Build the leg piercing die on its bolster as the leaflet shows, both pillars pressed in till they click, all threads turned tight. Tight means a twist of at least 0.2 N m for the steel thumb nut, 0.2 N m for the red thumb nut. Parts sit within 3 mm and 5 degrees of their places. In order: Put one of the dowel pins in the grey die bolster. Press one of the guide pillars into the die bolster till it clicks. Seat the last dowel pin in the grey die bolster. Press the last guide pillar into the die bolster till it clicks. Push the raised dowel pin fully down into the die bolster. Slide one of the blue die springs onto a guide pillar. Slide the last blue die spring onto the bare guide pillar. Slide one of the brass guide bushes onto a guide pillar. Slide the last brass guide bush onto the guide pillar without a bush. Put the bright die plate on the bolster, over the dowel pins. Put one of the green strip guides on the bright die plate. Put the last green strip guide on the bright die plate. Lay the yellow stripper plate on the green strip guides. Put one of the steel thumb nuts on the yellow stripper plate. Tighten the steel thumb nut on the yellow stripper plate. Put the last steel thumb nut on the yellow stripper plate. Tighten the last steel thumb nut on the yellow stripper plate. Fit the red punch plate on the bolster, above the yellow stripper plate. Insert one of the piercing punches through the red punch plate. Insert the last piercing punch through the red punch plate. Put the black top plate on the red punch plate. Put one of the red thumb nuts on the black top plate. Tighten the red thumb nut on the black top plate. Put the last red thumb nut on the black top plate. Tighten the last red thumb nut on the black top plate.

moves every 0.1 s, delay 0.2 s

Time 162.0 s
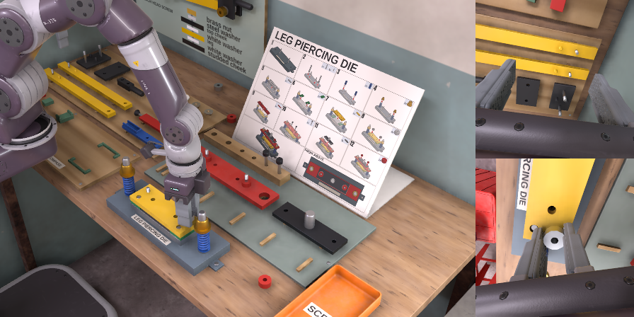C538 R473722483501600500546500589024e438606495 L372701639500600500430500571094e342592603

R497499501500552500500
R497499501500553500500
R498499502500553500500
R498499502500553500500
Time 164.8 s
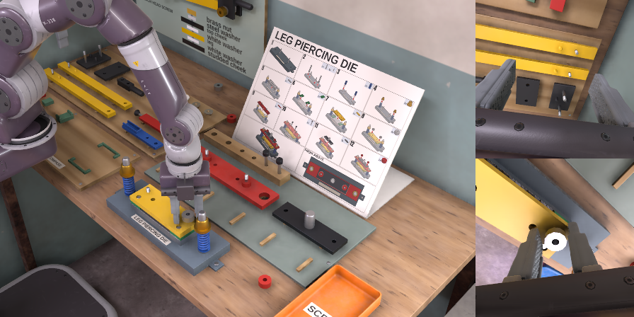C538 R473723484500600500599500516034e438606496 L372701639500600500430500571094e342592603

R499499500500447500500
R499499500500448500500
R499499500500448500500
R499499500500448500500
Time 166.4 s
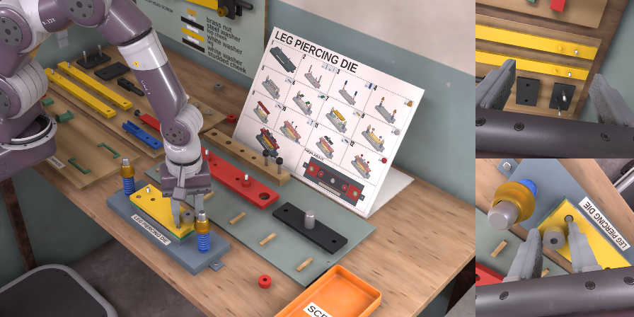C538 R473723483500600500403500475034e438606496 L372701639500600500430500571094e342592603

R499499500501451500500
R499500500500470499500
R499499500500490499500
hold
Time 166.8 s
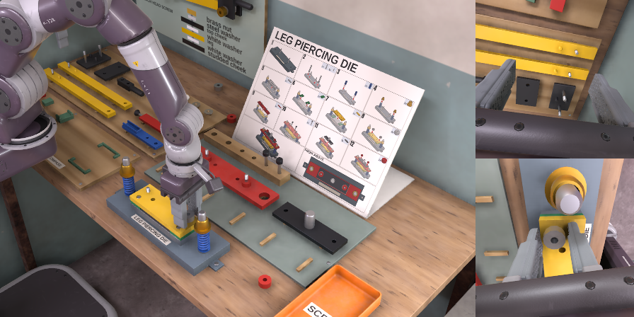C538 R473723483500600500444500417034e438606496 L372701639500600500430500571094e342592603

R499499500500500500500
R499499500500502500466
R499499500500512500500
R499499500500524500500
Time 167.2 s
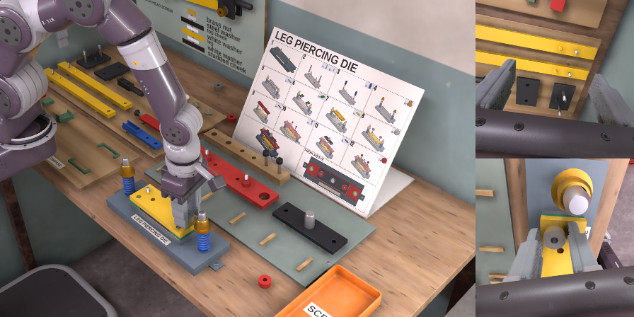C538 R473723483500600500448500415032e438606496 L372701639500600500430500571094e342592603

R499499500500537500500
R499499500500548500500
R499499500500552500500
R499499500499552500500
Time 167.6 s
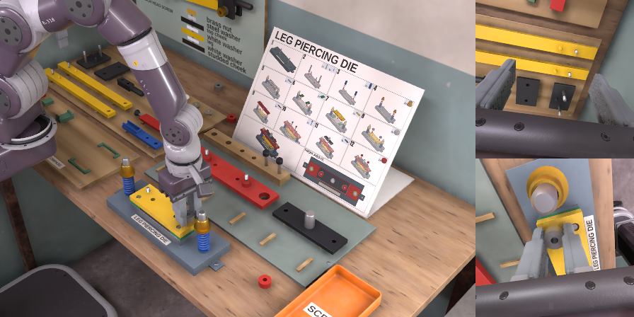C538 R473723484500600500416500446023e438606496 L372701639500600500430500571094e342592603

R498499500499552500500
R498499500500553500500
R498499500500553500500
R498499500500552501500
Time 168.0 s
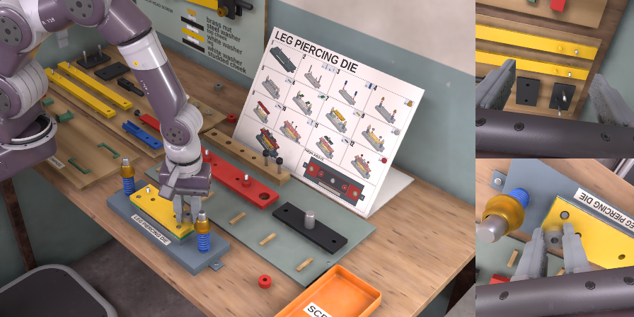C538 R473723484501600500403501523023e438606496 L372701639500600500430500571094e342592603

R497499500500552501500
R497499500500553501500
R497499500500553501500
R497499500500552501500
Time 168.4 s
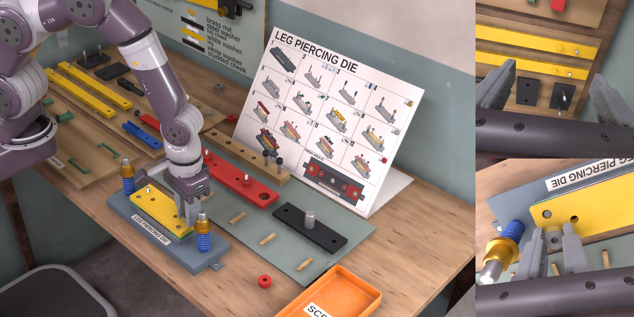C538 R473723483501600500449500586023e438606496 L372701639500600500430500571094e342592603

R497499500500552501500
R497499501500553501500
R497499501500553501500
R497499501500553500500
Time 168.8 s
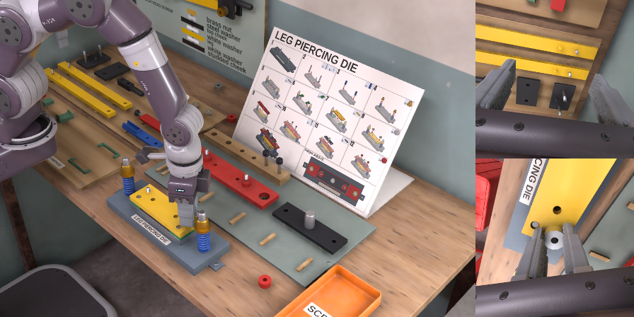C538 R473723483501600500527500596023e438606496 L372701639500600500430500571094e342592603

R497499501500553500500
R497499501500552500500
R497499502500552500500
R497499502500553500500
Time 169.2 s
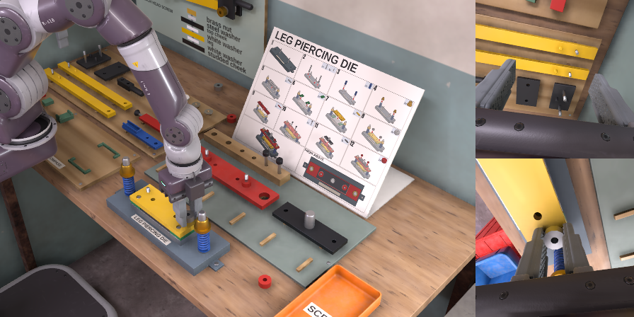C538 R473723483501600500588500547023e438606496 L372701639500600500430500571094e342592603

R498499502500553500500
R498499502500552500500
R498499502500552500500
R498499502500553500500
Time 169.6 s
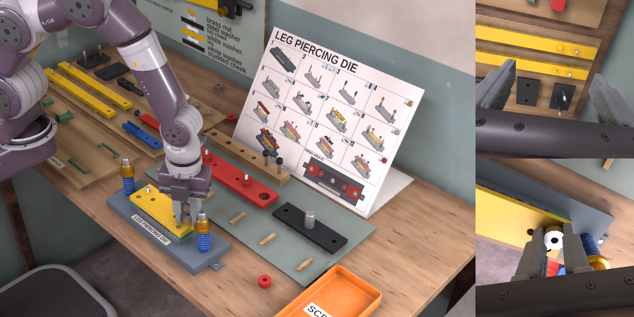C538 R473723483501600500595499469023e438606496 L372701639500600500430500571094e342592603

R499499502500553500500
R499499501500552500500
R499499501500552500500
R499499501500549500500
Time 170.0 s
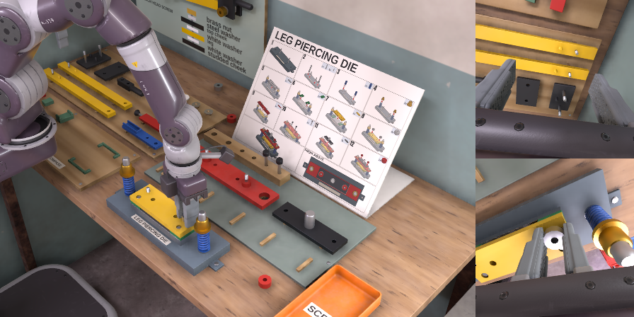C538 R473723483500600500543500410023e438606496 L372701639500600500430500571094e342592603

R499499501500531500500
hold
hold
hold
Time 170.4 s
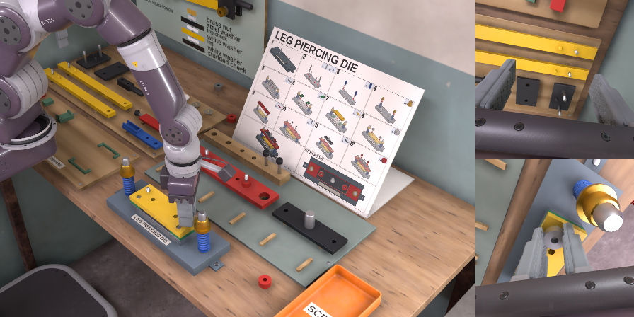C538 R473723483500600500487500401023e438607496 L372701639500600500430500571094e342592603

R499499501500488500511
R499499501500475500500
R499499500500462500500
R499499500500452500500
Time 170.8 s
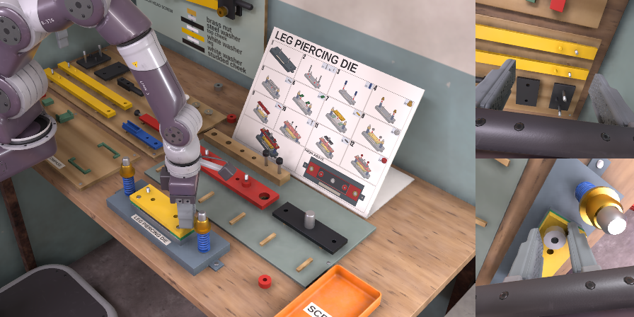C538 R473723483500600500500500400034e438607496 L372701639500600500430500571094e342592603

R499499500500448500500
R499499500501448500500
R499499500501448500500
R499499500500447500500
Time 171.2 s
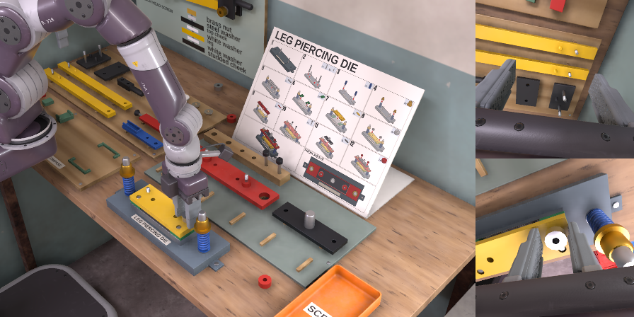C538 R473723484500600500566500425034e438607496 L372701639500600500430500571094e342592603

R499499500500447500500
R499499500500448500500
R499499500500448500500
R499499500500447500500
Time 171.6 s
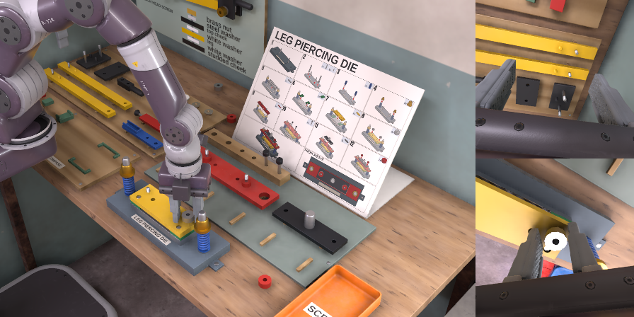C538 R473723483500600500600500496034e438607496 L372701639500600500430500571094e342592603

R499499500501447500500
R499499500501447500500
R499499500500448500500
R499499500500448500500
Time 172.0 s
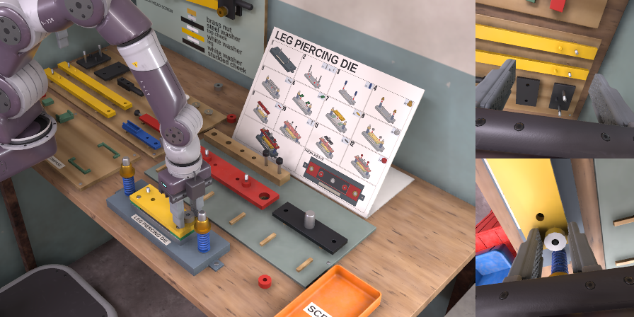C538 R473723483500600500572500569034e438607496 L372701639500600500430500571094e342592603

R499499500500447500500
R499499500500447500500
R499499500500448500500
R499499500500448500500
